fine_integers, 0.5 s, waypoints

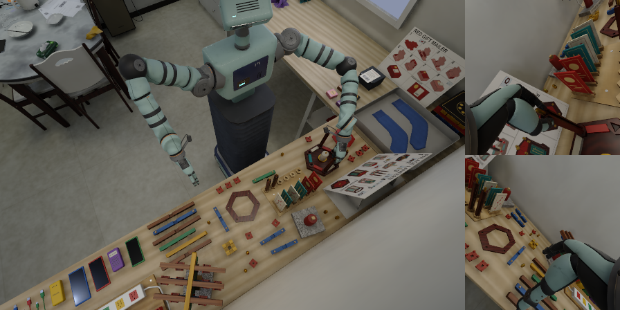R 315 -460 1079, 0 0 -100, 100 0 0, 81, tips 13 -10 103, 18 89 104, 3 90 105. L 568 196 965, 2 -1 -100, -86 51 -2, 5, tips 13 -28 104, 14 -54 105, 5 -38 53. Base. Camera 765 -464 2052, -40 19 -90, 51 86 -4
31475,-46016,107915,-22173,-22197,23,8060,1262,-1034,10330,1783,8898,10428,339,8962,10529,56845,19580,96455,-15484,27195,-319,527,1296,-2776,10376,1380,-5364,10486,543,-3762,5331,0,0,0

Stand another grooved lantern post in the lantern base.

31479,-45992,107928,-22170,-22195,19,8060,1258,-1031,10331,1785,8896,10429,337,8960,10529,56858,19610,96069,-15476,27191,-316,0,1496,-3875,10076,1501,-4209,10124,543,-3762,5231,-12,10,-1
